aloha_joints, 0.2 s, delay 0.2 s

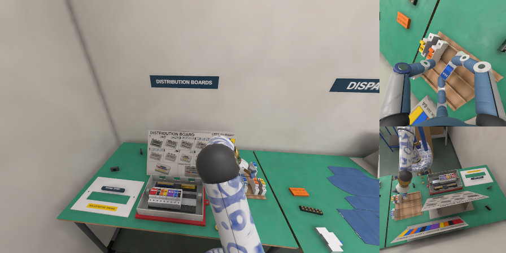R joints -39 34 -48 106 -11 47 -86, 507 -119 119, 1 -54 -84, 1 84 -54, 42, tips 0 -25 144, 28 13 146, -28 13 146. Torso joints 522. Base. Camera 30 158 721, 86 6 -51, 7 -100 0
[-0.679, 0.598, -0.837, 1.854, -0.193, 0.823, -1.493, 0.29, 0.000, -0.025, 0.144, 0.028, 0.013, 0.146, -0.028, 0.013, 0.146, 0.522, 0.000, 0.000, 0.000]

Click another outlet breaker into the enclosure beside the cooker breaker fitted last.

[-0.939, 0.542, -0.875, 1.890, -0.197, 0.966, -1.321, 0.19, 0.000, -0.024, 0.143, 0.017, 0.010, 0.143, -0.017, 0.010, 0.142, 0.522, 0.000, 0.000, 0.000]
